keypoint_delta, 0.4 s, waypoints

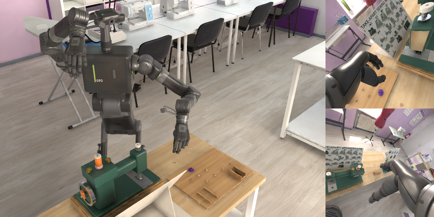R -353 613 1325, 1 100 0, -6 0 -100, 96, tips 15 -12 123, 21 106 124, 4 106 125, -13 107 122, -28 104 102. L 55 1084 1373, -19 98 0, -8 -2 100, 25, tips 15 -27 124, 24 -67 125, 7 -67 125, -10 -40 66, -21 -39 60. Base. Camera 1280, 0 52 85, 100 1 0

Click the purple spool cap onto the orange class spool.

R500500501500500499500499499t500500500 L564627545536505503549503495t500500500i500500500m500500500r500500500l500500500 B500500500
